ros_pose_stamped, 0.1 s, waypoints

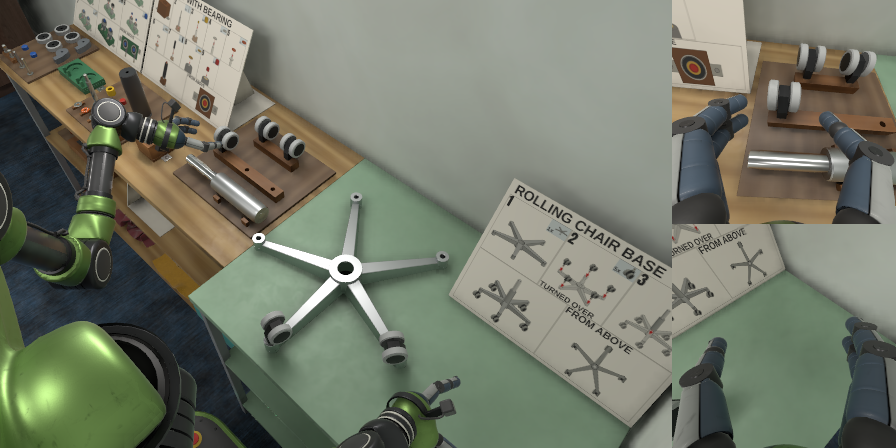R 450 -433 145, 64 -51 -57, -62 -79 0, 126, tips 0 -75 146, 12 74 147, -12 74 147. L 612 466 116, 82 -1 -58, -1 -100 1, 79, tips 0 49 145, 12 -48 146, -12 -48 146. Base. Camera 107 -479 1033, 45 43 -78, 68 -73 -1
right_pose: {position: {x: 0.4505, y: -0.4334, z: 0.1445}, orientation: {x: 0.838, y: -0.288, z: 0.437, w: 0.153}}
right_gripper: {position: 0.1261}
right_thumb: {thumb_x: 0.0000, thumb_y: -0.0749, thumb_z: 0.1456}
right_index: {index_x: 0.0115, index_y: 0.0737, index_z: 0.1467}
right_middle: {middle_x: -0.0115, middle_y: 0.0737, middle_z: 0.1467}
left_pose: {position: {x: 0.6120, y: 0.4664, z: 0.1157}, orientation: {x: 0.888, y: -0.003, z: 0.460, w: 0.005}}
left_gripper: {position: 0.0792}
left_thumb: {thumb_x: 0.0000, thumb_y: 0.0486, thumb_z: 0.1454}
left_index: {index_x: 0.0115, index_y: -0.0475, index_z: 0.1465}
left_middle: {middle_x: -0.0115, middle_y: -0.0478, middle_z: 0.1463}
base: {forward: 0.0000, left: 0.0000, turn_left: 0.000}

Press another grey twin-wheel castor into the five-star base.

right_pose: {position: {x: 0.4501, y: -0.4344, z: 0.1445}, orientation: {x: 0.838, y: -0.289, z: 0.438, w: 0.151}}
right_index: {index_x: 0.0115, index_y: 0.0736, index_z: 0.1468}
right_middle: {middle_x: -0.0115, middle_y: 0.0736, middle_z: 0.1468}
left_pose: {position: {x: 0.6161, y: 0.4665, z: 0.1105}, orientation: {x: 0.888, y: -0.003, z: 0.461, w: 0.003}}
left_gripper: {position: 0.0797}
left_thumb: {thumb_x: 0.0000, thumb_y: 0.0489, thumb_z: 0.1454}
left_index: {index_x: 0.0115, index_y: -0.0479, index_z: 0.1465}
left_middle: {middle_x: -0.0115, middle_y: -0.0482, middle_z: 0.1463}
base: {forward: -0.0005, left: -0.0001, turn_left: 0.000}
